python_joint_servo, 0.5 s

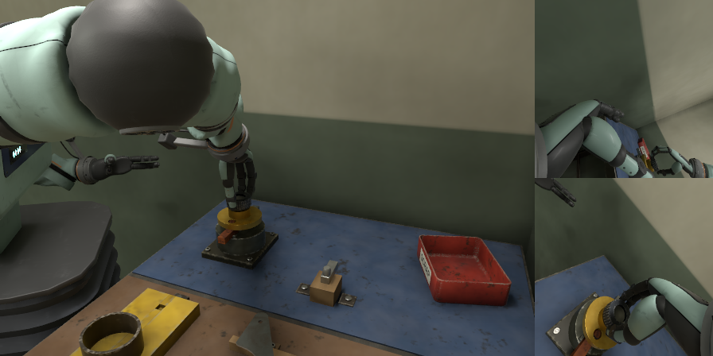R joints 98 57 -91 123 81 -48 52, 421 -32 101, 0 -1 -100, 51 86 -1, 34, tips 13 16 104, 20 64 105, 5 63 105. L joints -58 8 -1 141 -54 39 158, 221 209 104, 55 -78 31, -83 -49 24, 81, tips 13 10 103, 18 -89 104, 3 -90 105. Torso joints 233. Camera 361 -676 394, 16 92 -37, 98 -18 -3
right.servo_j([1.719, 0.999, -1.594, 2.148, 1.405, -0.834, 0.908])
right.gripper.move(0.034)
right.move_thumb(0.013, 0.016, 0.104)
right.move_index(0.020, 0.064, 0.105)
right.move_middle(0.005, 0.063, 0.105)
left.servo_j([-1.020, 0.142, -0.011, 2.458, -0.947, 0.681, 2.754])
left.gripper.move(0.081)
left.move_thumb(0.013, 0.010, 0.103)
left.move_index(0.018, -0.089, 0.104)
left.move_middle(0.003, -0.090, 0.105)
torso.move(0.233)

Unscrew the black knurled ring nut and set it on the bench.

right.servo_j([1.540, 0.855, -1.356, 1.736, 2.448, -1.240, -0.678])
right.gripper.move(0.020)
right.move_thumb(0.013, 0.032, 0.101)
right.move_index(0.020, 0.055, 0.104)
right.move_middle(0.005, 0.055, 0.103)
left.servo_j([-1.018, 0.140, -0.012, 2.453, -0.948, 0.683, 2.751])
left.move_middle(0.003, -0.089, 0.105)
torso.move(0.235)
